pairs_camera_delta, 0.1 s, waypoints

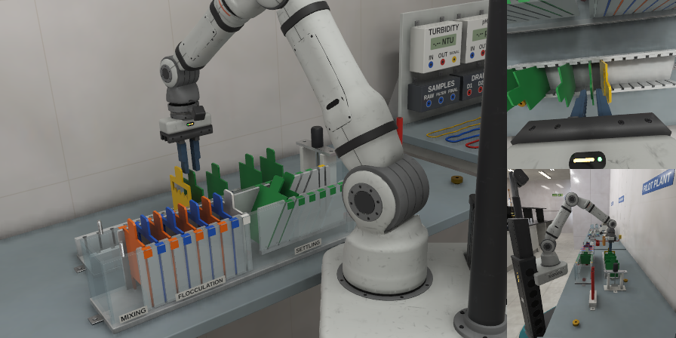R -146 -6 1368, 7 94 34, -84 24 -49, 17. Base. Camera 1422, -7 -94 -35

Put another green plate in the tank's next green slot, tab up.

position x=+2 y=+17 z=+6 rotation rx=+0.1 ry=-0.1 rz=+0.1 | base forward=+1 left=+0 turn_left=+0.0
